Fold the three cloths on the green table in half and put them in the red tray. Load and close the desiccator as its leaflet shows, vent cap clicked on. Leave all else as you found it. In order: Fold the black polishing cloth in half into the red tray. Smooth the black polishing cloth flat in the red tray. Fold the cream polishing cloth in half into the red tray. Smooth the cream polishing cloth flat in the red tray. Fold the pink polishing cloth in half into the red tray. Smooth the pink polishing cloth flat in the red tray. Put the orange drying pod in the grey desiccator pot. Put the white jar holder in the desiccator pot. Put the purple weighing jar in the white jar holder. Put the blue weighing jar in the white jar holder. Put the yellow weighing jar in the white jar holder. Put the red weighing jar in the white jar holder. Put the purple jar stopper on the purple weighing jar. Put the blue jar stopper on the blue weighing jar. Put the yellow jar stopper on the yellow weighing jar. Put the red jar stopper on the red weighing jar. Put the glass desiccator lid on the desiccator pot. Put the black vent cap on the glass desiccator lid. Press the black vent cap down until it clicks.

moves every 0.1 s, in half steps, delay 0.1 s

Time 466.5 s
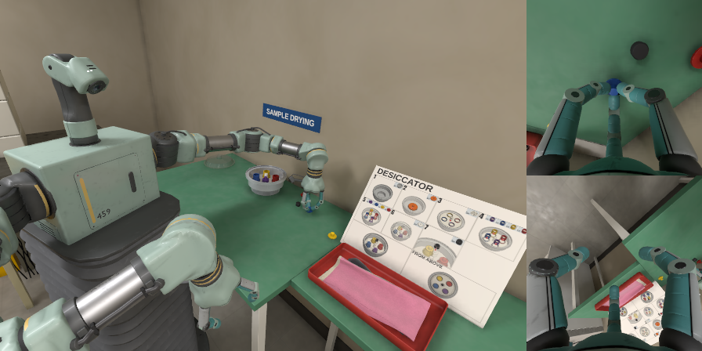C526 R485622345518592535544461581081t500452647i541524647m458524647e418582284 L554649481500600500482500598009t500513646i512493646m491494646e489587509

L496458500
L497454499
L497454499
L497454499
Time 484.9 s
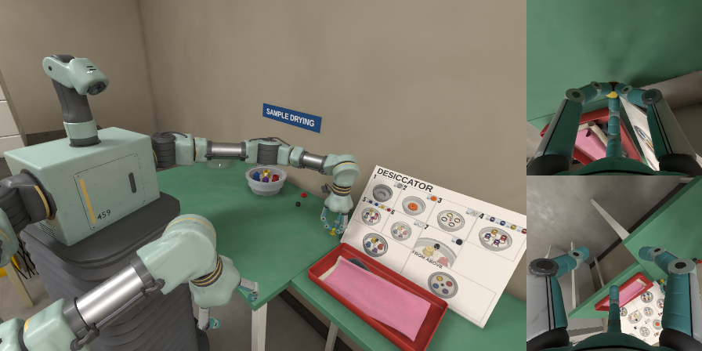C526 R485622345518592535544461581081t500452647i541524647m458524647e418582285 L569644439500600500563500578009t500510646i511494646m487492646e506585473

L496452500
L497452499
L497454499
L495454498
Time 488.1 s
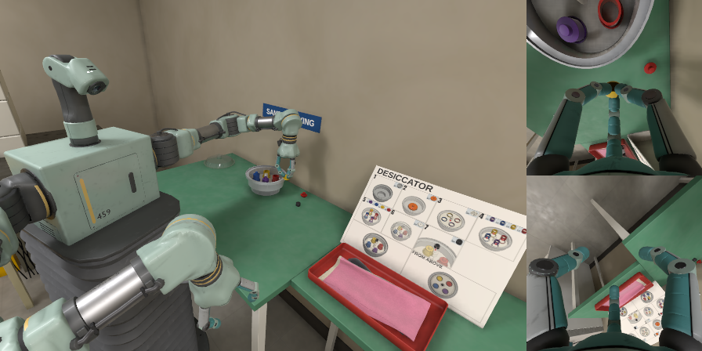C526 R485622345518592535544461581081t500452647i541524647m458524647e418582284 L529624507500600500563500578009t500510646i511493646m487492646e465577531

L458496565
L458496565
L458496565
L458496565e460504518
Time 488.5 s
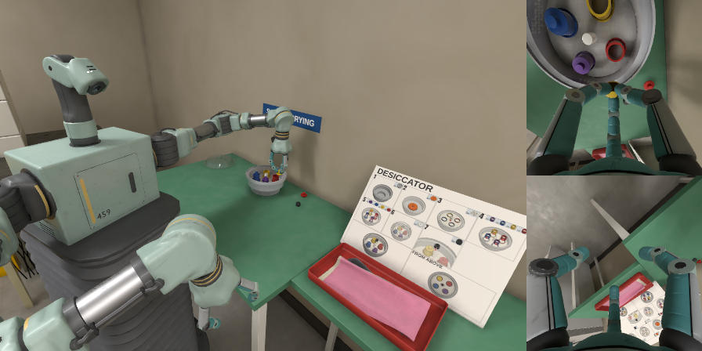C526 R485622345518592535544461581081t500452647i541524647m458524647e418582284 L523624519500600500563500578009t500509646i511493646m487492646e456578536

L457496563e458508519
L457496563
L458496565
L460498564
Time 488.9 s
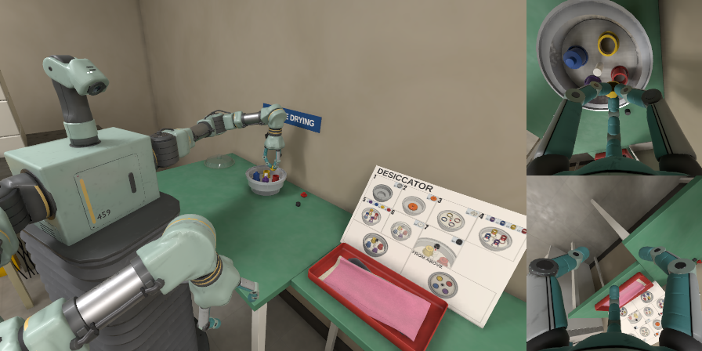C526 R485622345518592535544461581081t500452647i541524647m458524647e418582285 L516623531500600500563500578009t500509646i511493646m487492646e448578540

L462500555
L470502544
L478508531
L486512517
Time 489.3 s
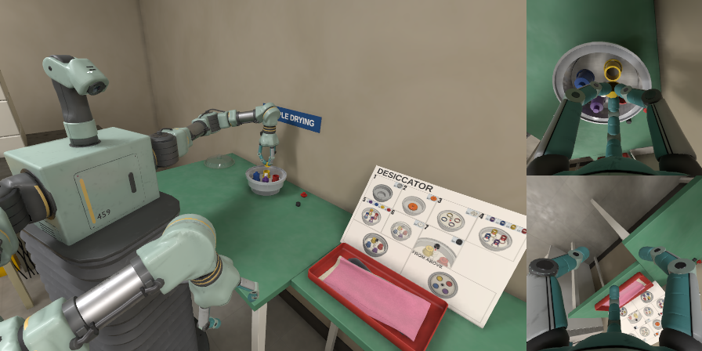C526 R485622345518592535544461581081t500452647i541524647m458524647e418582285 L510624541500600500563500577009t500509646i511493646m487492646e441578542

L492512507
L497510502
L497506499
L497504499
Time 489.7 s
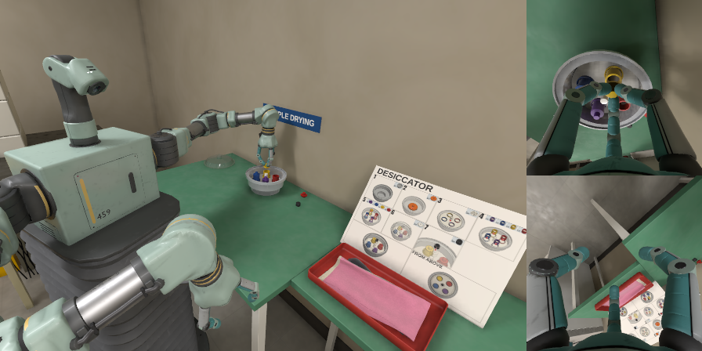C526 R485622345518592535544461581081t500452647i541524647m458524647e418582285 L509627542500600500563500578009t500509646i511493646m487492646e439578542

hold
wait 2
L497498499
L497500499
L499502498
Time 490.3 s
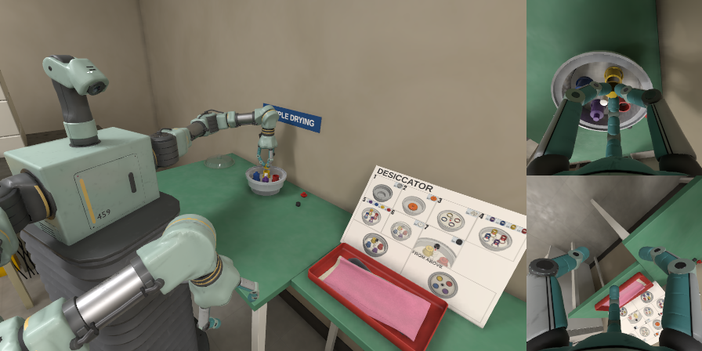C526 R485622345518592535544461581081t500452647i541524647m458524647e418582285 L509628542500600500563500578009t500509646i511493646m487492646e439579542

L499504498
L499504498
L497504499
L497504499
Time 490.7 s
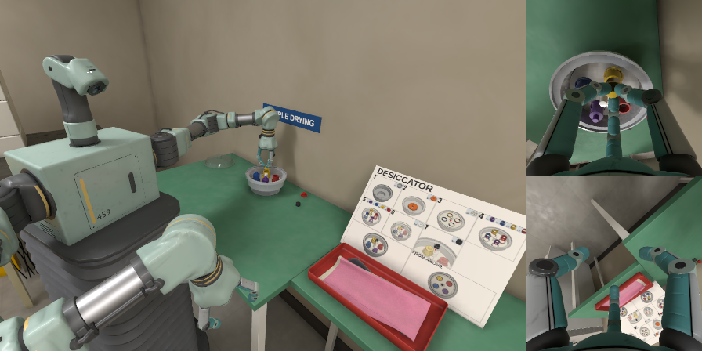C526 R485622345518592535544461581081t500452647i541524647m458524647e418582285 L509629542500600500563500578009t500509646i511493646m487492646e439579542

L496504497
L496506497
L497506499e503510498
L497504499
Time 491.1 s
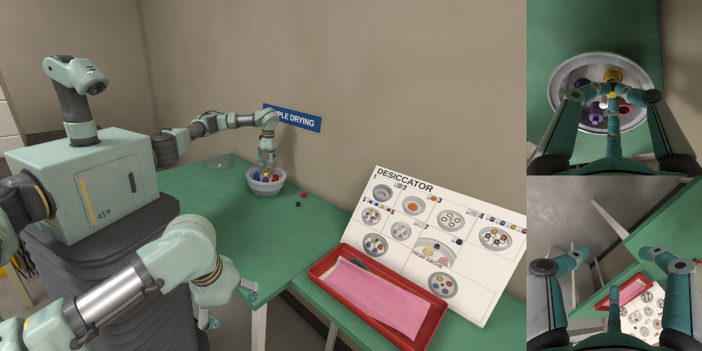C526 R485622345518592535544461581081t500452647i541524647m458524647e418582285 L509630542500600500563500578009t500509646i511493646m487492646e439579542

L497504499
L497502499
L497502499
hold
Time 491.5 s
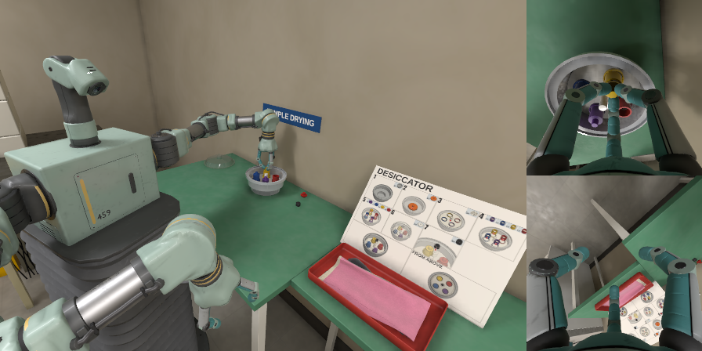C526 R485622345518592535544461581081t500452647i541524647m458524647e418582285 L509632542500600500563500578009t500509646i511493646m487492646e439581542

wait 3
L497498499
hold
L497500499
L497500499
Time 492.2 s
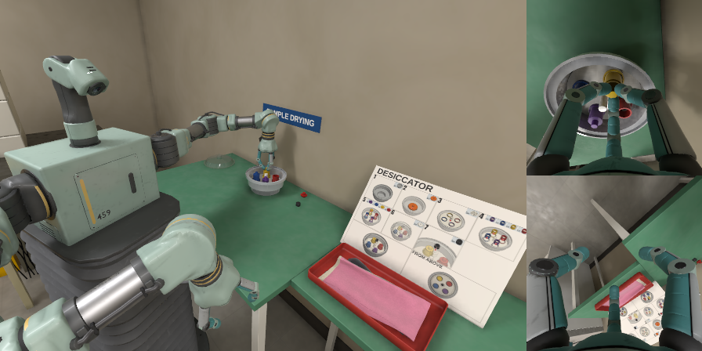C526 R485622345518592535544461581081t500452647i541524647m458524647e418582285 L509632542500600500563500578009t500509646i511493646m487492646e439581542

L497502499
L497502499
L497502499
L497502499
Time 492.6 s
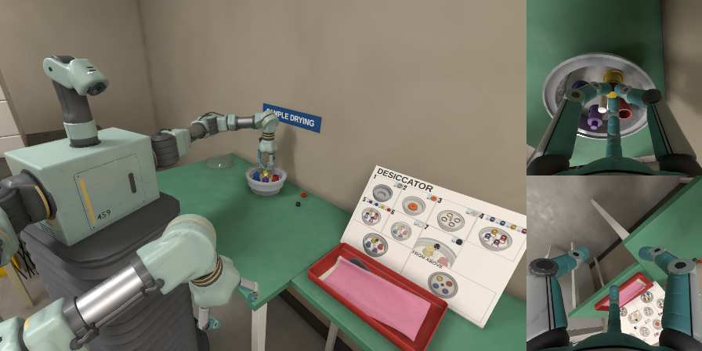C526 R485622345518592535544461581081t500452647i541524647m458524647e418582285 L509633542500600500563500578009t500509646i511493646m487492646e439581542

L497502499t499495497i491503496m508505496
L497496499t499494496i490503495m509506495
Lt499493497i489504495m510506495
Lt499493497
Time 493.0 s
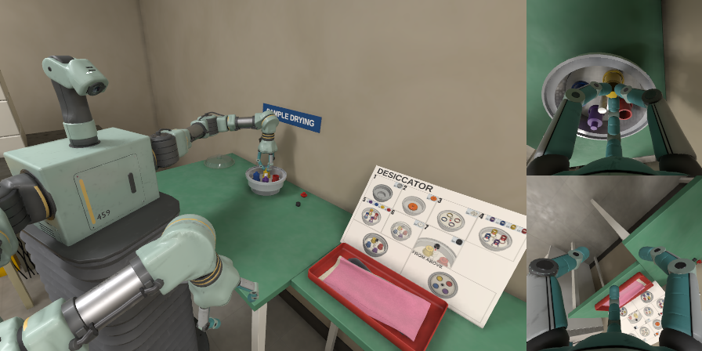C526 R485622345519592535544461581081t500452647i541524647m458524647e418582285 L509633542500600500563500578009t500509646i511493646m487492646e439581542

Lt499493497
Lt499493496m510505495
hold
Lt499494497i490504495
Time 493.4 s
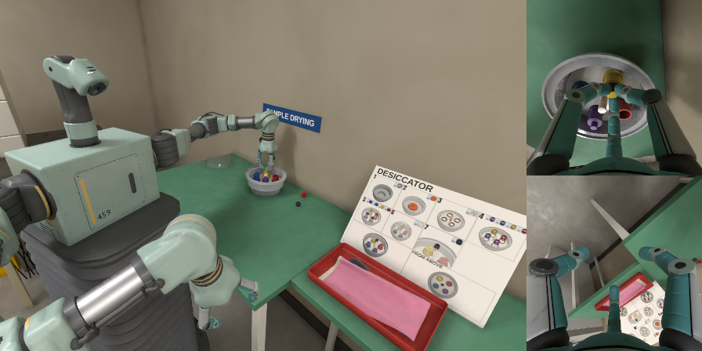C526 R485622345518592535544461581081t500452647i541524647m458524647e418582285 L509633542500600500563500578009t500509646i510492646m487492646e439581542

Lt500497499i495502498m505502498
Lt500501500i501500500m499500500
Lt500502500i501499500m499499500
L497498499t500503500i503499500m498499500
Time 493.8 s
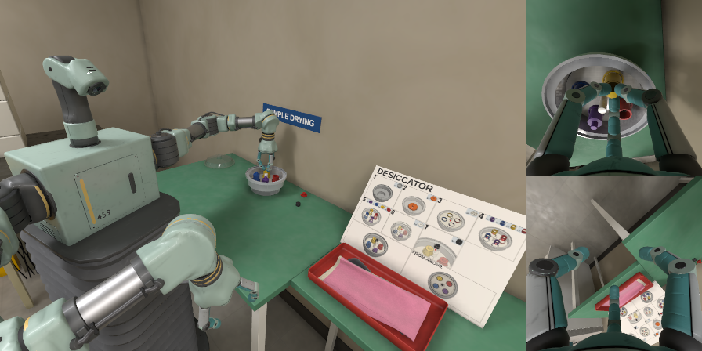C526 R485622345518592535544461581081t500452647i541524647m458524647e418582285 L509633542500600500563500578010t500510646i511492646m486492646e439581542

Lt500504500i503498500m497498500
Lt500510500i508496500m493496500
Li509496500m492495500
Li509496500m492495500
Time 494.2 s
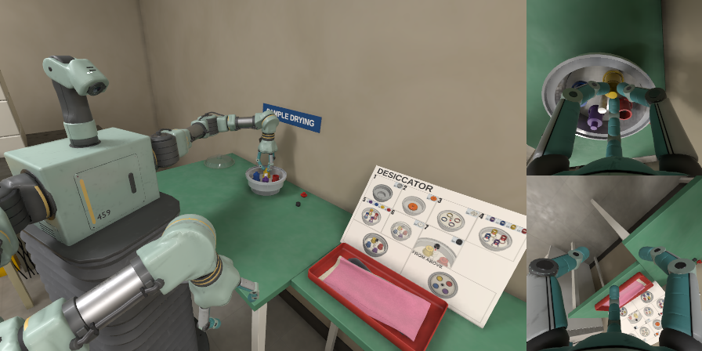C526 R485622345518592535544461581081t500452647i541524647m458524647e418582285 L509633542500600500563500578018t500515646i514491646m483490646e439581542

Lt500503500i503499500m495497500
Li499501500m501501500
Lm504503500
hold
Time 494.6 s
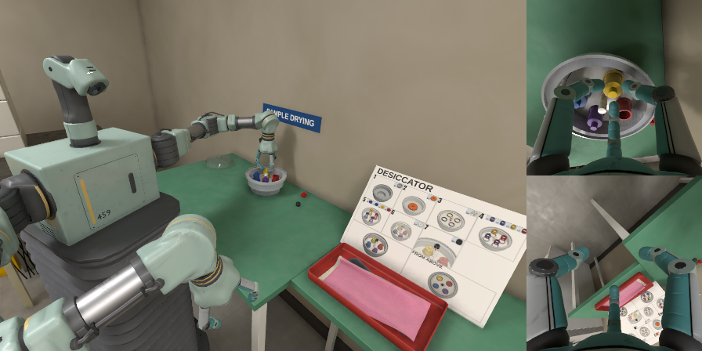C526 R485622345518592535544461581081t500452647i541524647m458524647e418582285 L509633542500600500563500578033t500522646i521488646m476486646e439581542

hold
hold
L497494499t500502500i502499500m499499500
L497492499
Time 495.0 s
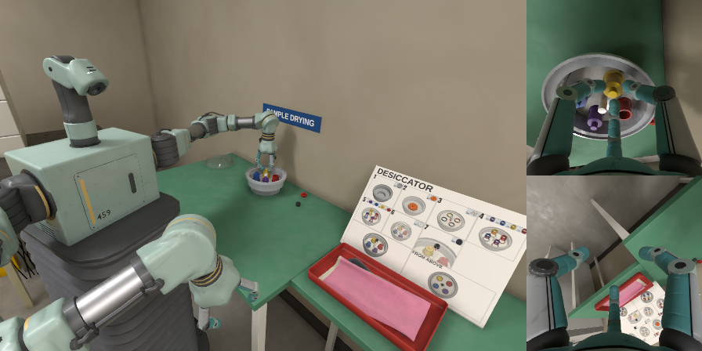C526 R485622345518592535544461581081t500452647i541524647m458524647e418582285 L509633542500600500563500578028t500522646i519489646m481489646e439581542

L497488499
L497484499
L497478499
L497472499
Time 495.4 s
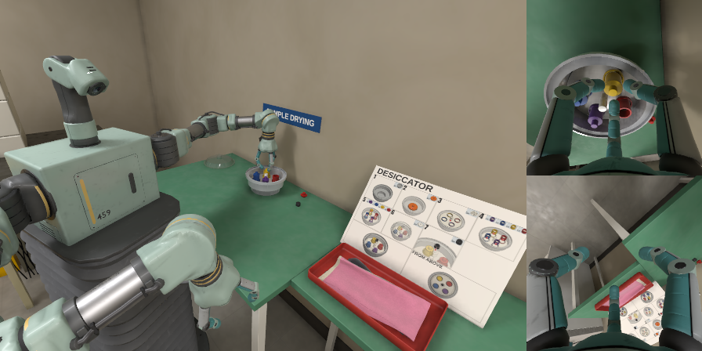C526 R485622345518592535544461581081t500452647i541524647m458524647e418582285 L509631542500600500563500578032t500524646i521488646m479488646e439581542

L498470497
L502470495
L509474491500496500500
L516478487502490499500
